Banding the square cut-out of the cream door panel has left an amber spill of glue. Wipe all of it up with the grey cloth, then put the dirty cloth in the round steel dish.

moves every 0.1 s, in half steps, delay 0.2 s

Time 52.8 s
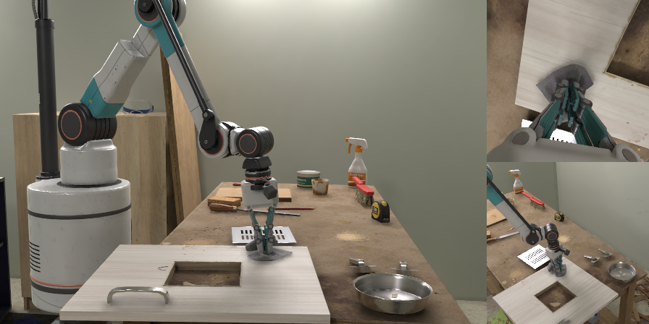C507 R510587570510600500401510494007e441441605

R483504507
R484504494
R487504483
R494504477
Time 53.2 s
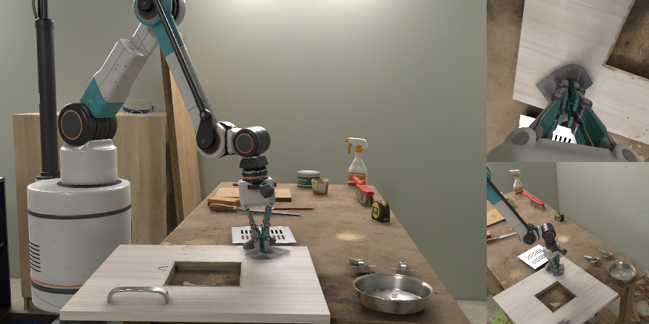C507 R508587573510599500401510494007e441440607

R502504477
R510504483
R514504492
R513504503
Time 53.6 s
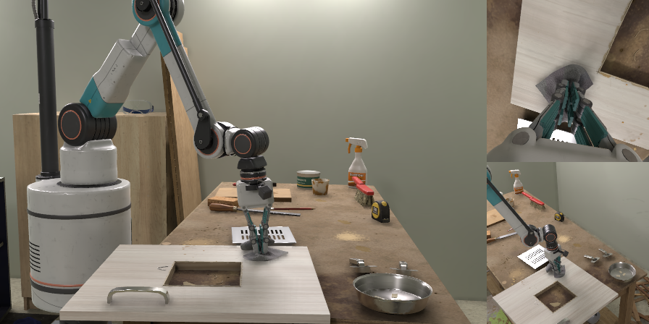C507 R507587569510600500401510494007e440440605

R510504514
R503504520
R495504520
R487504514
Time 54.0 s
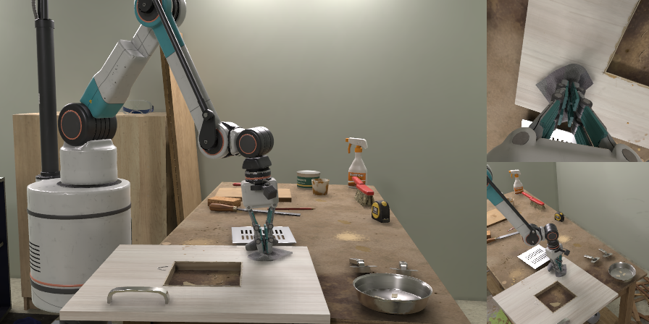C507 R510587570510600500401510494007e442441605

R485504506
R486504494
R487504483
R494506477
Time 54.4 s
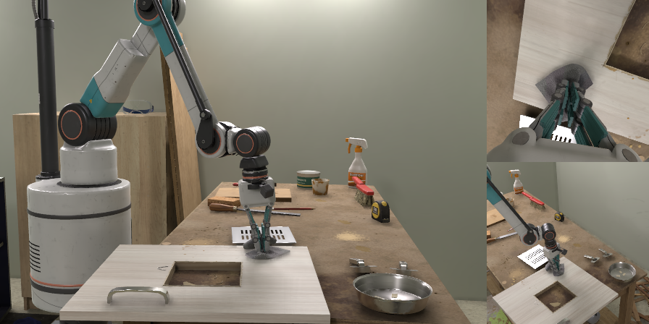C507 R508587573510599500401510494007e441440607

R502506477
R508504483
R512504492
R513504503
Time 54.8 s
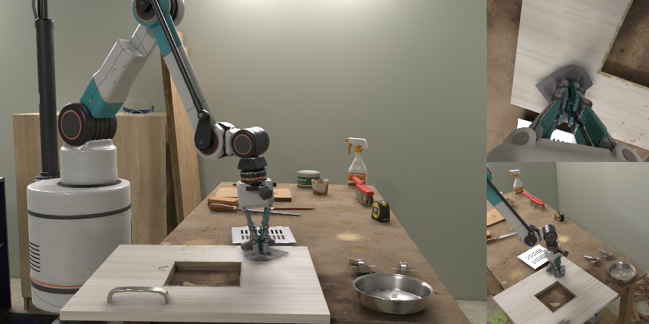C507 R508587569510600500401510494007e440441605

R510504514
R506504513
hold
hold
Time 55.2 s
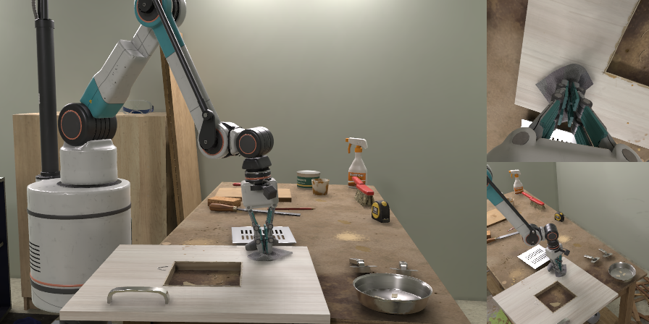C507 R510587570510600500401510494007e442441605

R500490500
R498474501
R494458500
R489444499
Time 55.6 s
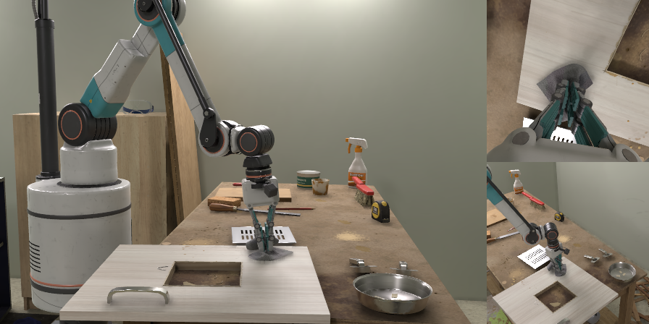C507 R510586570510600500401510494007e441441606

R476432503499500504500
R458428507499500511500
R433442514500500515500
R414462518501500518500
